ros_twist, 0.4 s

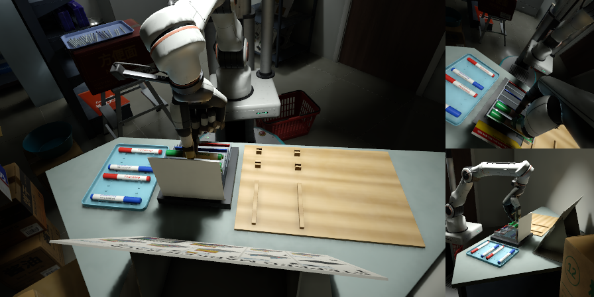R 639 -133 135, 31 -7 -95, -93 19 -32, 1, tips 22 50 177, 22 82 178, 9 63 92, -14 60 82, -31 59 74. Base. Camera 1128 -48 593, -73 -2 -69, 4 100 -7

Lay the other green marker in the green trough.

twist: {linear: {x: 0.000, y: -0.001, z: 0.002}, angular: {x: -0.01, y: 0.00, z: 0.00}}
gripper: {position: 0.004}
thumb: {thumb_x: -0.005, thumb_y: -0.021, thumb_z: 0.002}
index: {index_x: -0.003, index_y: 0.017, index_z: 0.004}
middle: {middle_x: 0.000, middle_y: 0.000, middle_z: 0.000}
ring: {ring_x: 0.000, ring_y: 0.000, ring_z: 0.000}
little: {little_x: 0.000, little_y: 0.000, little_z: 0.000}
cmd_vel: {linear: {x: 0.000, y: 0.000}, angular: {z: 0.000}}
